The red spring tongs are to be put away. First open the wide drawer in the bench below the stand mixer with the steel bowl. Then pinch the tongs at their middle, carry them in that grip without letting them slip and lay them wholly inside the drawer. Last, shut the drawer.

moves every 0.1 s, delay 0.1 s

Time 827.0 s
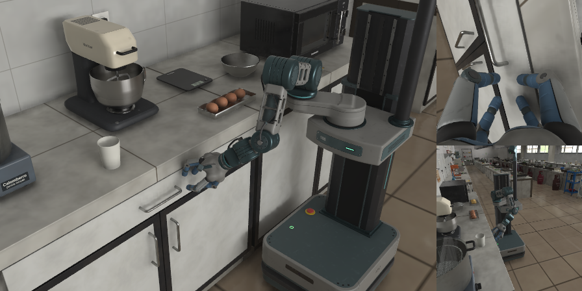C531 R478738587431565531520476595061t500459657i539500657m500539657r460500658e549636587

R526488479495501494500i539500493m500539493
R530480472493500494500m500510498e519476507
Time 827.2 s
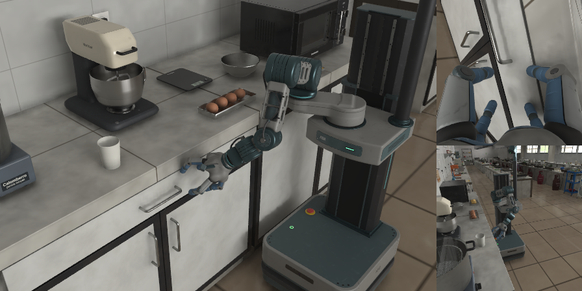C531 R482737585433568530520477595110t500444658i564500657m500572656r446500658e551634587

R532474469493499493500i492500502m500481504
R528468474494500493500i475500505m500474505
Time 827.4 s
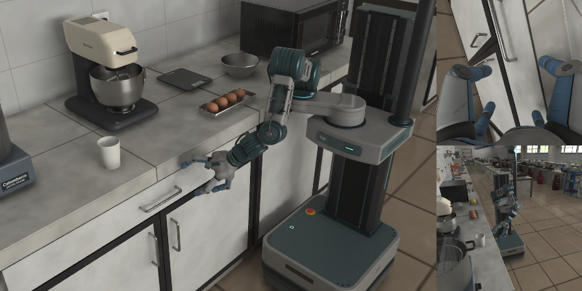C531 R490731578437573526519482597125t500441657i588500652m500585653r442500658e557626590

R523466479495500493500i474500505m500478503
R516472485496500494500i483500502
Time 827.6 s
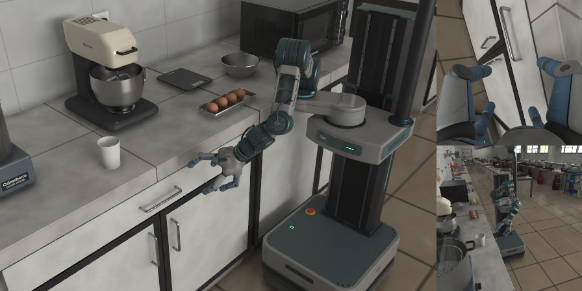C531 R495726574440576523518485597111t500441657i576500655m500571657r442500658e559622591

R510480490497500496500
R505490495
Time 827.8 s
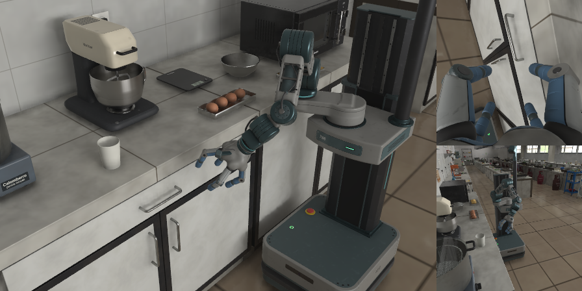C531 R499720570443580520517487598101t500441657i563500657m500561657r442500658e561617594

hold
R499500501
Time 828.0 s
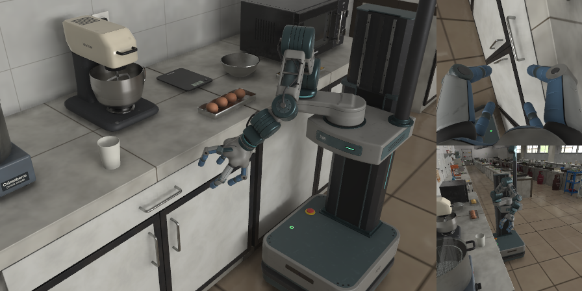C531 R500718569444581519517488598100t500441657i560500657m500560657r442500658e562615596

hold
hold
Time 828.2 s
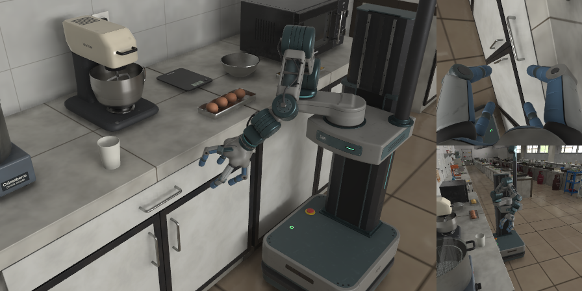C531 R500718569444581519517488598100t500441657i559500657m500559658r442500658e562615596

R500500500
hold
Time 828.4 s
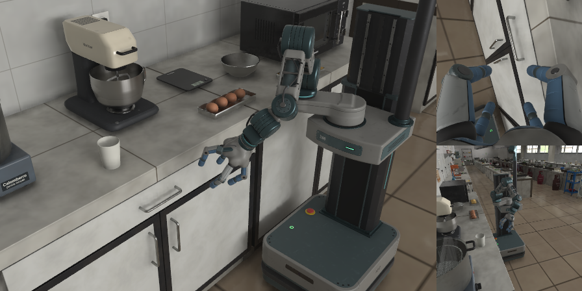C531 R500718569444581519517488598100t500441657i559500657m500559658r442500658e562615596

hold
hold
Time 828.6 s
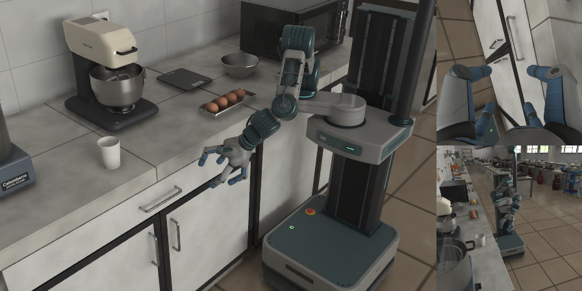C531 R500718569444581519517488598100t500441657i559500657m500559658r442500658e562615596

hold
hold
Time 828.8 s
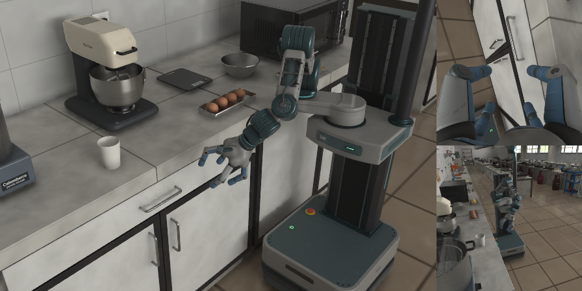C531 R500718569444581520517488598100t500441657i559500657m500559658r442500658e562615596

hold
hold
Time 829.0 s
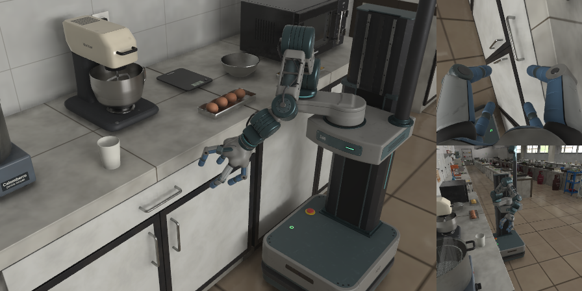C531 R500718569444581520517488598100t500441657i559500657m500559658r442500658e562615596

done
